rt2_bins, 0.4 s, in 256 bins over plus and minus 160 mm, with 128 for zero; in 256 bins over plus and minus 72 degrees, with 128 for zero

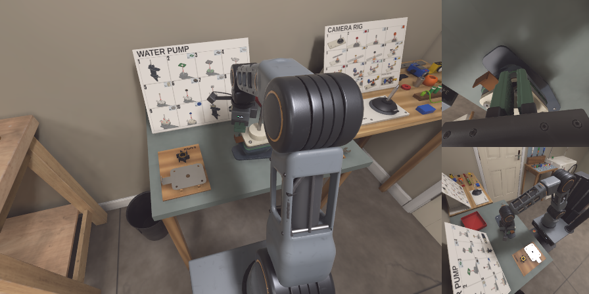R 510 -46 95, 0 0 -100, 91 -41 0, 9. Base. Head -14 49. Camera 16 147 590, 64 -16 -75, -25 -97 0

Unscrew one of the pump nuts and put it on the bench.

0 120 128 128 128 128 208 255 128 128 128 128 128
